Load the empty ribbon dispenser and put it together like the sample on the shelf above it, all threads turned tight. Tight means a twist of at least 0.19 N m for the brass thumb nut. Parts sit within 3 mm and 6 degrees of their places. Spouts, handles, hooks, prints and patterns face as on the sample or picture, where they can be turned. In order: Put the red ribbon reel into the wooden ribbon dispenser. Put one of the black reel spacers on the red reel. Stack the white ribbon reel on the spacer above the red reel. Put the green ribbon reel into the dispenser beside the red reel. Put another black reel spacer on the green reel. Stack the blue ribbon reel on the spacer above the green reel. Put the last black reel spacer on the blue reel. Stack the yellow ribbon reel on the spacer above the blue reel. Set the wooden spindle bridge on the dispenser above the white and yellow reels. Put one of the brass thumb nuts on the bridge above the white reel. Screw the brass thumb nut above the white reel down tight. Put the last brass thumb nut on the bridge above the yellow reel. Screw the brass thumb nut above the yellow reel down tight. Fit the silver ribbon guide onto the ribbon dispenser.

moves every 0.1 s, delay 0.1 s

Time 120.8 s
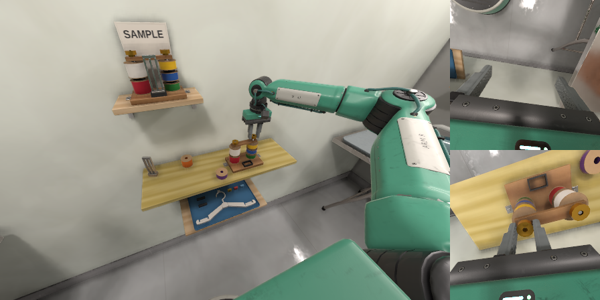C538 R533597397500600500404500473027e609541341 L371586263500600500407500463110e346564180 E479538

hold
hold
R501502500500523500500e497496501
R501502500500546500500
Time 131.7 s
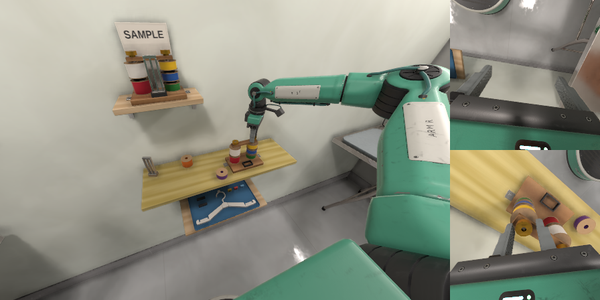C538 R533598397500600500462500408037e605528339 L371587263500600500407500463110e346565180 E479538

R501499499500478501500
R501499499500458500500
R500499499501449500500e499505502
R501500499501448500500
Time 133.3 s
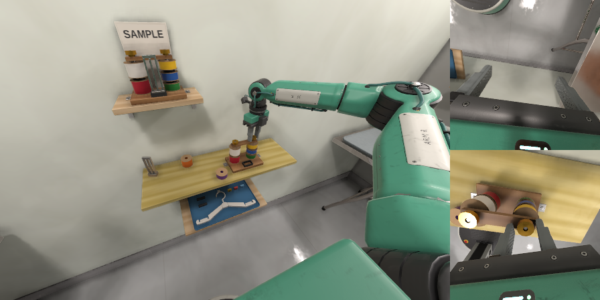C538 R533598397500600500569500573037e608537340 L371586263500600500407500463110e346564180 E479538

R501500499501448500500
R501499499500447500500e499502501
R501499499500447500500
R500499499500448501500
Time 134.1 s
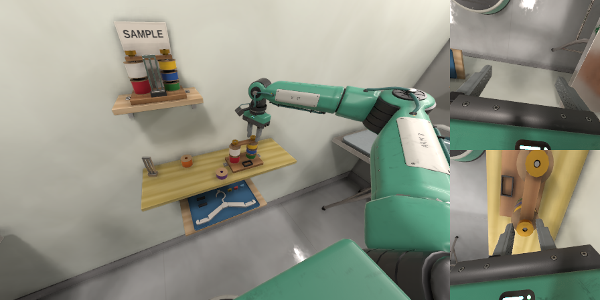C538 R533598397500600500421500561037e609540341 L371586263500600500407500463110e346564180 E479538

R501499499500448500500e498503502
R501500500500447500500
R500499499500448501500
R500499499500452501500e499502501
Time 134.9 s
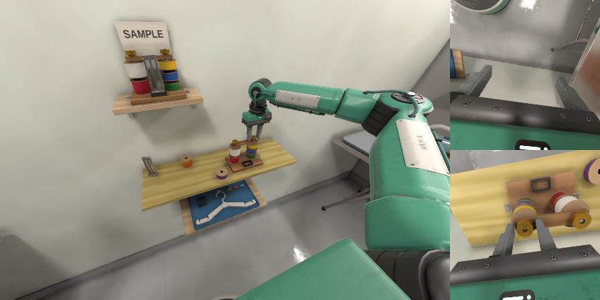C538 R533598397500600500408500461037e609542341 L371586263500600500407500463110e346564180 E479538

R500499499500501500485
hold
R501499499500500500500
R500499499
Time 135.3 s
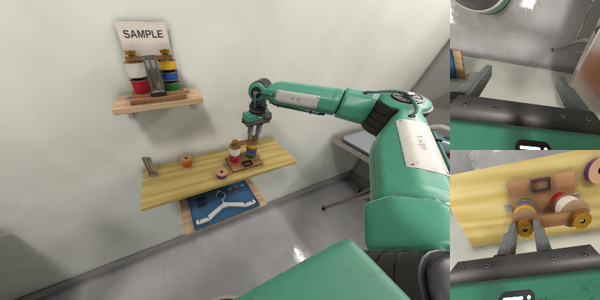C538 R533598397500600500408500462027e609542341 L371586263500600500407500463110e346564180 E479538

R500499499500503500500
R500499499500522500494
R500499499500542500500
R500499499499551500500
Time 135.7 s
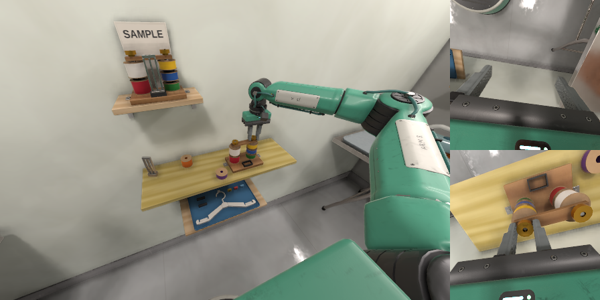C538 R533598397500600500401500483027e609542341 L371586263500600500407500463110e346564180 E479538

R500499499499552500500e497496501
R500500499500552500500
R501500499500553500500e498494500
R501500499499553500500
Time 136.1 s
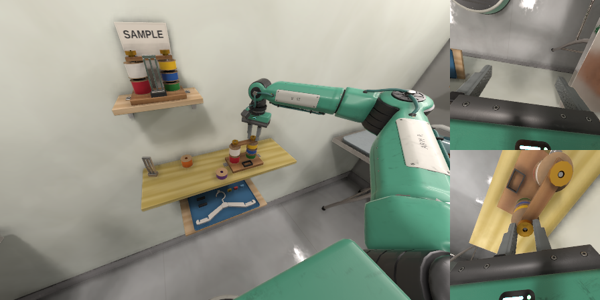C538 R532598397500600500424499565027e608541341 L371587263500600500407500463110e346564180 E479538

R501500499499552500500
R501500499499553500500
R501500499499552500500e497494500
R501500498499553500500
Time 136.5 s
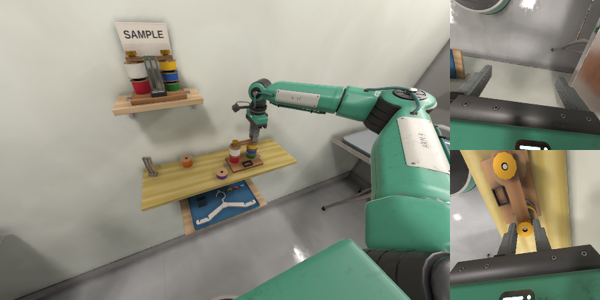C538 R532598397499600501491499600027e608539341 L371587263500600500407500463110e346564180 E479538

R501500498499553500500
R501500498499552500500
R501500498498553500500e496495501
R501500498498553500500
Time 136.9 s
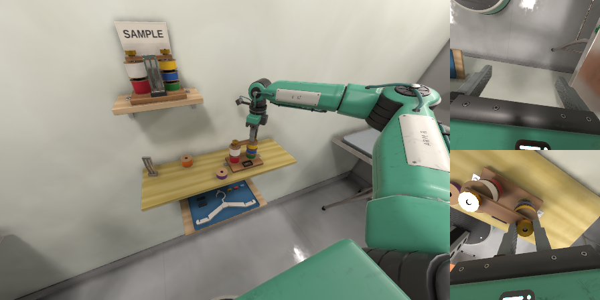C538 R533598397500600501565499576027e608537340 L371586263500600500407500463110e346564180 E479538

R501500497498553500500
R501500497499552500500
R501500497499552500500e497494500
R500500497499552501500
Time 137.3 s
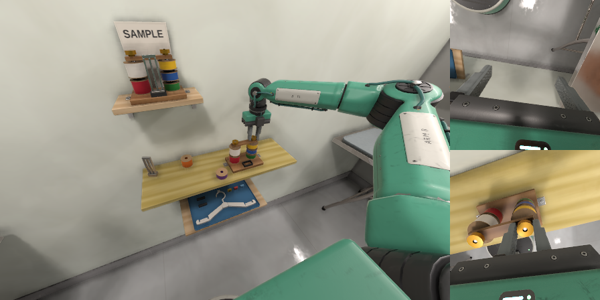C539 R533598397500600501600500509027e607535340 L371586263500600500407500463110e346564179 E479538

R500500497499553501500
R500500497499553501500
R500500497499553501500e496493500
R500500497499553501500
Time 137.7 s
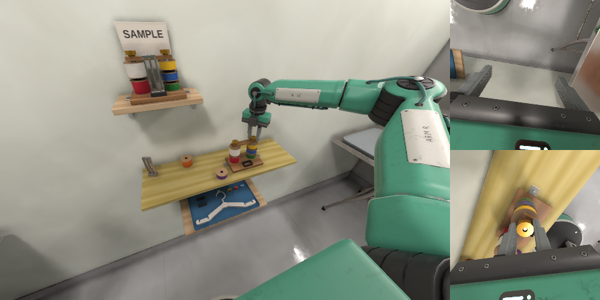C539 R533598397500600501577500436027e607532339 L371586263500600500407500463110e346564179 E479538

R499500497499553501500
R499500497499553501500
R499500498499552501500e496494500
R499500498499553500500
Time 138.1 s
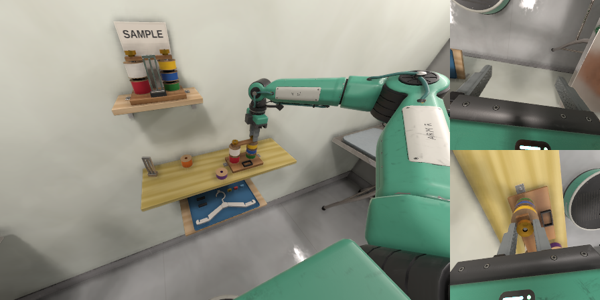C538 R533598397500600501518501402027e606531339 L371586263500600500407500463110e346564180 E479538

R499500498499549500500
R499500498499531500500
R499500498499512501500
hold
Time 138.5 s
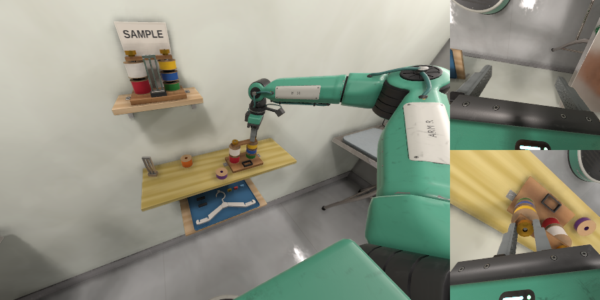C538 R533598397500600501462501408027e605528339 L371586263500600500407500463110e346564180 E479538

hold
R499500498499499501510
hold
hold
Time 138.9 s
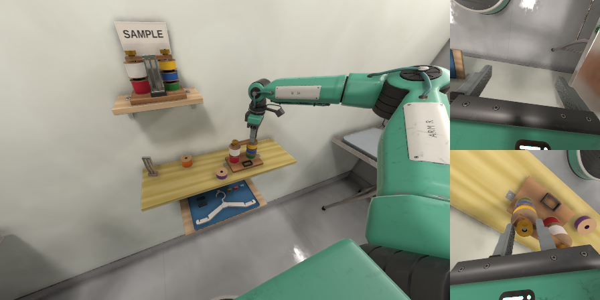C538 R533598397500600500462500408037e605528339 L371586263500600500407500463110e346564180 E479538

hold
R501499499500496500500
R501499499500478500500
R501499499500459500500e499504502
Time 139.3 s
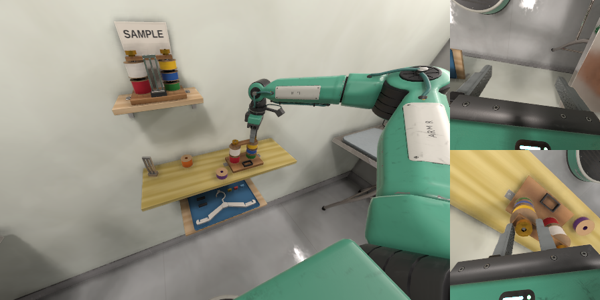C538 R532598397500600500475500403037e606529339 L371586263500600500407500463110e346564180 E479538

R501500500501450500500
R501499500501447500500
R501499499500447500500e500505502
R501499499500448501500
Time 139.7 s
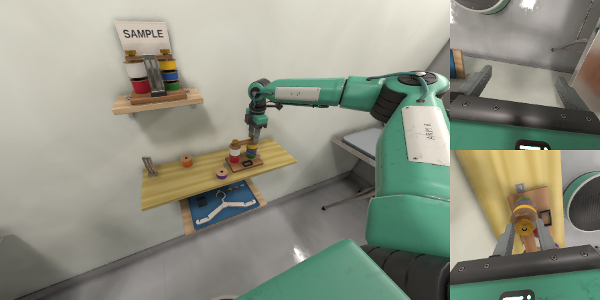C538 R533598397500600500549500413037e606531340 L371586263500600500407500463110e346564180 E479538

R500499499501448501500
R501500499501448500500
R501499499501447500500e499504502
R501499499500447500500
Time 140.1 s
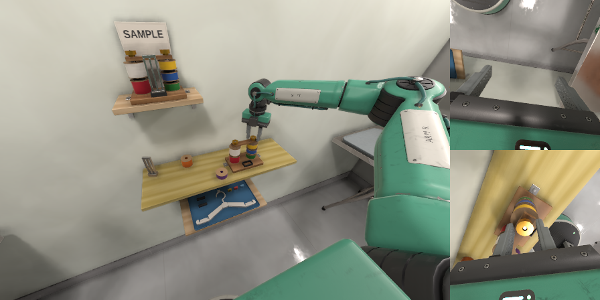C538 R533598397500600500596500473037e607534340 L371586263500600500407500463110e346564180 E479538

R500499499500447500500
R501500499500448501500
R501500500501448501500e500503501
R501499500501447501500
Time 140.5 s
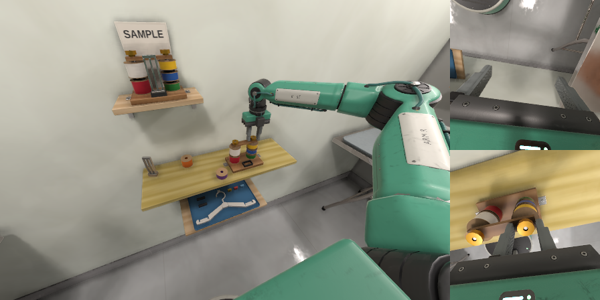C538 R533599397500600500587500549037e608536340 L371586263500600500407500463110e346564180 E479538

R500498499501447500500
R501499499500447500500
R501500499500448500500e499505502
R501499499500447500500
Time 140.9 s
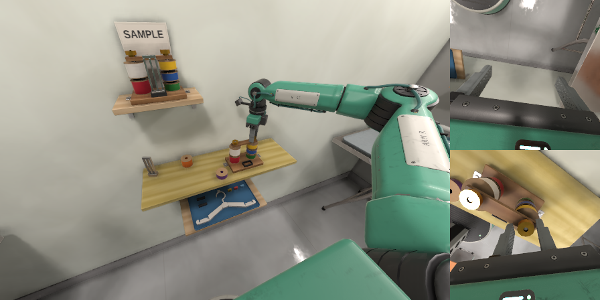C538 R533598397500600500537500593037e608538341 L371587263500600500407500463110e346564180 E479538

R501499499501447500500e499502501
R501499499501447501500
R501499499500447501500
R501500499500447500500e498503502
